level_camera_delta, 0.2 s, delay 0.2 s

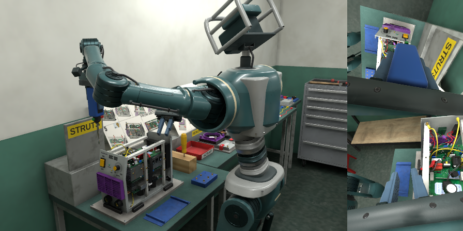R -50 388 1174, -27 64 -72, -94 1 35, 24. L -291 243 1068, 1 100 0, -81 1 59, 43. Base. Camera 1480, 0 26 97, 100 2 0

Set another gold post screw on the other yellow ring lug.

R580538551500512500500 L493500503500500501489 B500500500
